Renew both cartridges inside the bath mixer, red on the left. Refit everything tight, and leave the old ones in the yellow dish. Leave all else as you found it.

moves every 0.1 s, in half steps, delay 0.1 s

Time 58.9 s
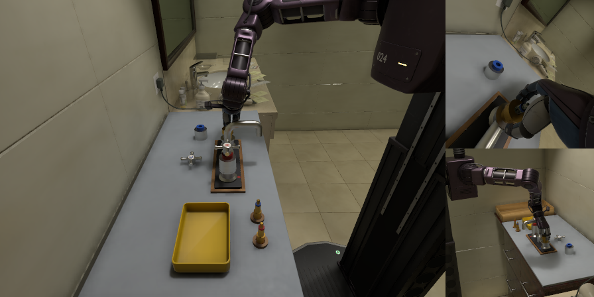C533 R501601438500600500502500600046t512510604i520569605m505569605r492534555l482533550e528510456

R502496499502618499500e483502461
R499496498500616500500e489506474
R501496497500616500500e494506483
R502500499500614500500e500512496
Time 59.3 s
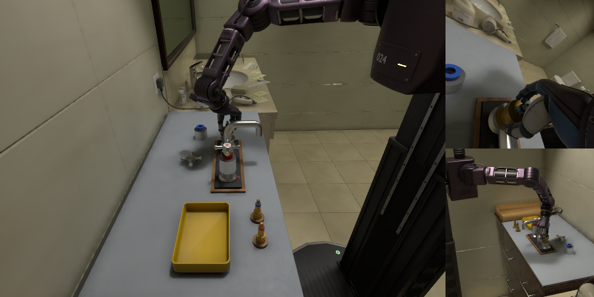C533 R501601438500600500573500568046t512510604i520569605m505569605r492534555l482533550e524510448

R501496497500616500500
R502498499498616501500e512518528
R502500499498614501500
R502498499498616501500
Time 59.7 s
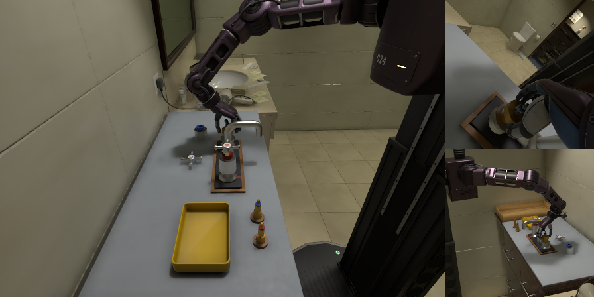C533 R501600438500600500600500497046t512510604i520569605m505569605r492534555l482533550e524513449

R502500499500616500500
R503498498500616500500e553510582
R503498498498614501500e570514593
R503498501498616501500
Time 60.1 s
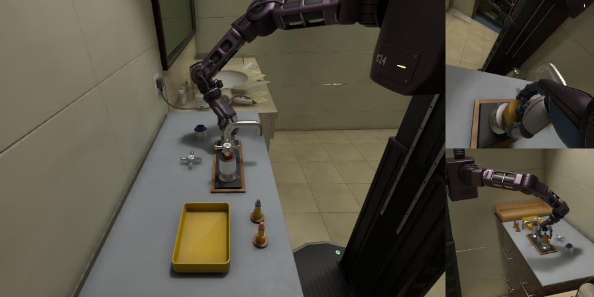C533 R501601438501600501568500427046t512510604i520569605m505569605r492534555l482533550e531515461

R503498501499616503500
R503498498501616502500e579490574
R502498496499616503500
R502496496497588502500e555494543
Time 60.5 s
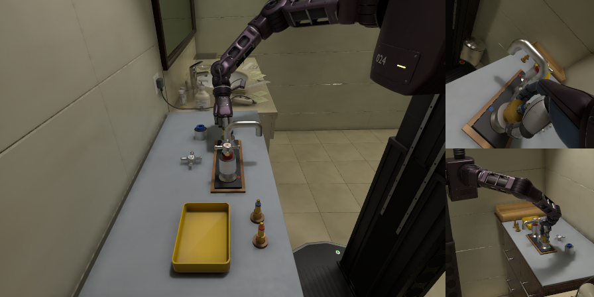C533 R501601439501600501496501400046t512510604i520569605m505569605r492534555l482533550e545515477

R502494496498546504500
hold
hold
R501500497
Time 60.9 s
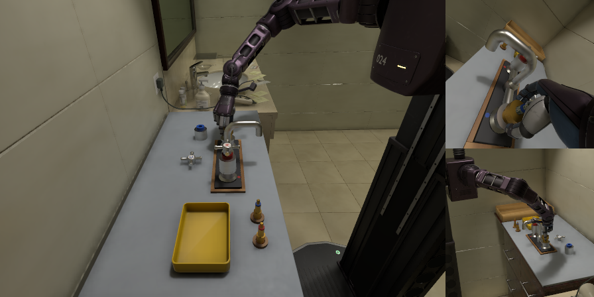C533 R501600438500600500466500406046t512510604i520569605m505569605r492534555l482533550e552513482

Rt500505500i500495500m500495500
R501500497500498500500
R501500497500496500500t500505500i500495500m500495500
R501500497500494500500t500504500i500495500m500495500
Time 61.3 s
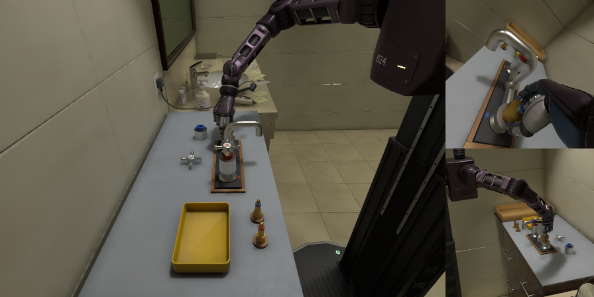C533 R501600438500600500467500406038t513514604i520565605m505565605r492534555l482533550e552514482

R501498497500492500500t500504500i500495500m500495500
R502498499500484500500t500502500i500499500m500499500
R502500499502468499500t500509499i500497499m500497499r500500499l501500499
R502500499502436499500t501515497i499494499m500494498r500500497l501500498
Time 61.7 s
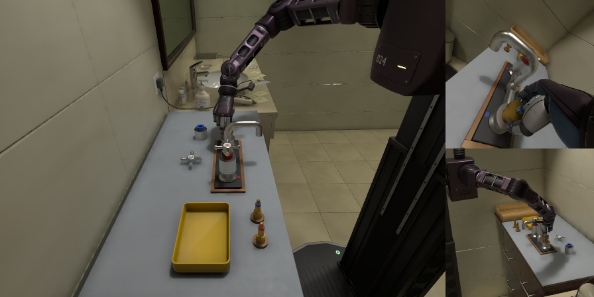C533 R501600438500600500475500403036t513515605i520563606m505563606r492534555l482533550e551514482

R501500497500406500500t500516496i499492498m500492497
R501500497500388500500t500516496i499490498m500490497l500500498
R501498497500384500500r499500498l500500498
R501498497500382500500r499500498
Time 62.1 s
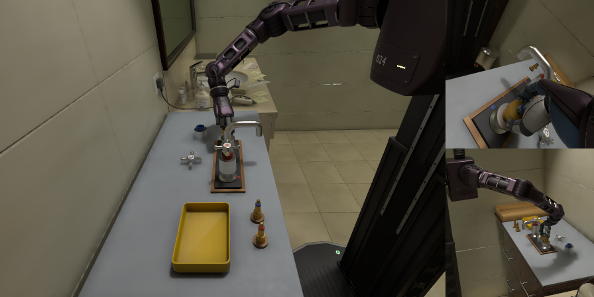C533 R501601438500600500537500407033t514517604i520562605m505562605r492534553l482533547e543518475

R501498497502382499500i499492499r500500498l501501498e437508421
R502500496502382499500e436480412
R502498496503384501500t499517496m500492498r500500498l500500498e437458410
R501498497501382502500e449456418
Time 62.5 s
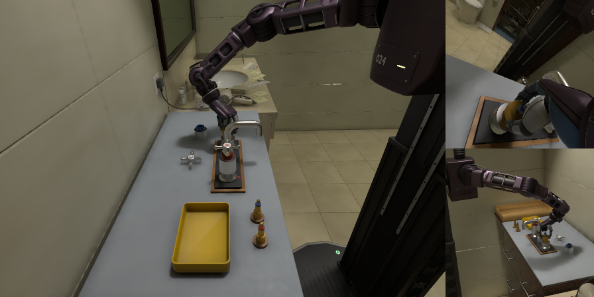C533 R501601438500600499592500461033t514516604i520561605m505561605r492534550l483534545e531519460

R501498497503384501500
R501496497502384499500t497517496r500501498l500501499
R502496499502382499500e483462461
R503496498500382500500
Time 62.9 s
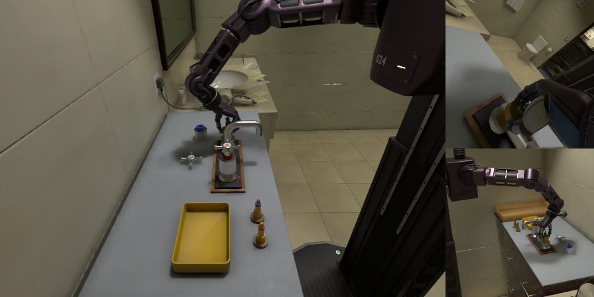C533 R501600438500600500593500537033t514516604i520561605m505562605r492534548l482534544e523512447

R503494498501382502500
R503494498501382502500
R503494498500384500500
R503496498500384500500
